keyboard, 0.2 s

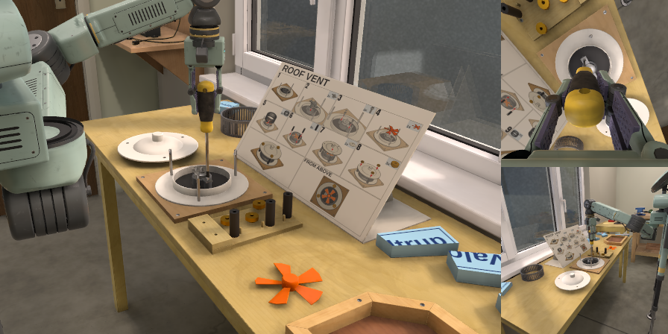R -97 339 1123, 0 100 0, -100 0 1, 35. Base. Camera 568, 0 40 92, 100 -1 0

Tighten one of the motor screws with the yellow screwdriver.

> d1 e24 x9
